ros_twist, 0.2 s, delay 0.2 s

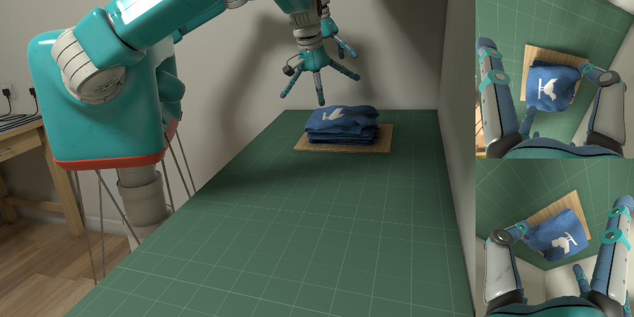R 517 8 176, 20 27 -94, 13 95 30, 96, tips 0 -54 124, 95 0 110, 0 55 123, -96 0 109. L 590 190 219, 20 2 -98, 80 57 18, 95, tips 0 54 123, 95 0 110, 0 -54 123, -97 0 108. Base. Camera 305 -949 393, -2 93 -37, 99 -2 -11

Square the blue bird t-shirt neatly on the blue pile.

right_twist: {linear: {x: 0.026, y: 0.008, z: -0.005}, angular: {x: -0.08, y: -0.01, z: 0.00}}
right_gripper: {position: 0.066}
right_thumb: {thumb_x: 0.000, thumb_y: 0.000, thumb_z: 0.000}
right_index: {index_x: 0.000, index_y: 0.000, index_z: 0.000}
right_middle: {middle_x: 0.000, middle_y: -0.037, middle_z: 0.000}
right_ring: {ring_x: 0.000, ring_y: 0.000, ring_z: 0.000}
left_twist: {linear: {x: 0.020, y: -0.011, z: -0.025}, angular: {x: -0.08, y: 0.01, z: 0.04}}
left_gripper: {position: 0.065}
left_thumb: {thumb_x: 0.000, thumb_y: 0.000, thumb_z: 0.000}
left_index: {index_x: 0.000, index_y: 0.000, index_z: 0.000}
left_middle: {middle_x: 0.000, middle_y: 0.038, middle_z: 0.000}
left_ring: {ring_x: 0.000, ring_y: 0.000, ring_z: 0.000}
cmd_vel: {linear: {x: 0.000, y: 0.000}, angular: {z: 0.00}}
